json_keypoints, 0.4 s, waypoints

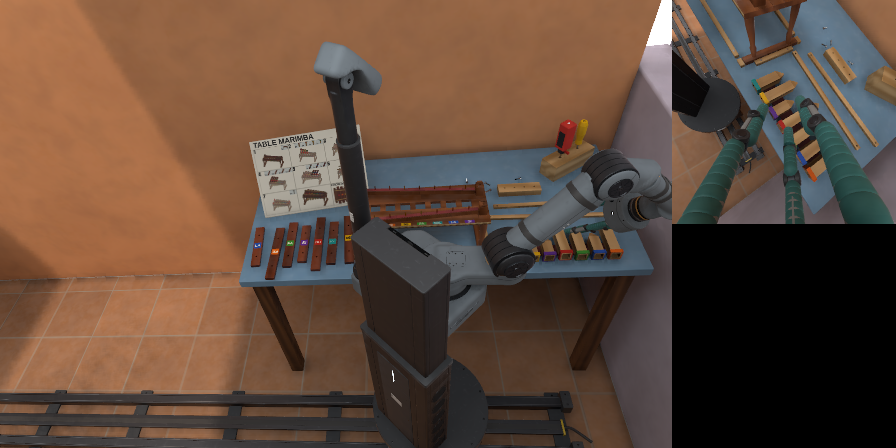R 492 -134 193, -2 65 -76, 53 65 55, 50. Base. Camera -547 -501 1329, 36 58 -73, 75 -64 -15
{"arm": {"points": [494.8, -212.6, 283.5, 473.8, -157.0, 173.5, 510.5, -111.5, 211.7]}, "base": [0.0, 0.0, 0.000]}

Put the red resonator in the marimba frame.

{"arm": {"points": [458.2, -251.0, 198.9, 465.0, -152.7, 126.6, 498.4, -143.3, 157.4]}, "base": [-0.2, 0.2, 0.000]}
